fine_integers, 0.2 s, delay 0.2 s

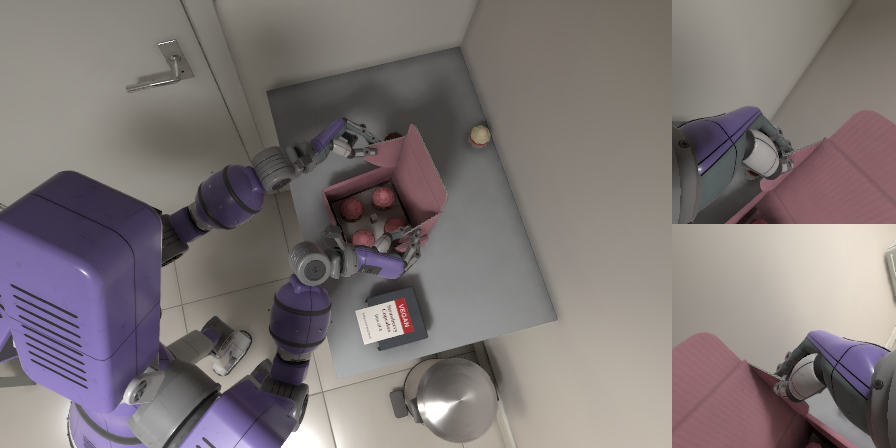R 516 -187 224, 93 -4 -38, -4 -100 0, 0, tips 16 38 124, 25 54 126, 6 52 124, -10 42 56. L 616 -9 224, 45 -80 -39, -87 -49 0, 0, tips 16 -38 124, 25 -53 126, 6 -52 123, -10 -41 57. Base. Camera 230 -224 1250, 20 16 -97, 63 -78 0
51562,-18661,22368,25859,-556,17392,0,1645,3821,12432,2485,5401,12648,553,5225,12373,-988,4208,5626,61628,-925,22396,19295,-11217,12800,0,1602,-3821,12387,2496,-5332,12616,572,-5239,12332,-985,-4072,5702,0,0,0

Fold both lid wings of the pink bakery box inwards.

52427,-17203,22407,25570,-1071,17246,43,1768,4893,12064,2219,4412,12228,644,5217,12383,-987,4352,5556,60115,-3293,22522,20128,-10116,13555,0,1716,-4770,12059,2207,-4379,12223,569,-5287,12377,-987,-4337,5552,10,7,1
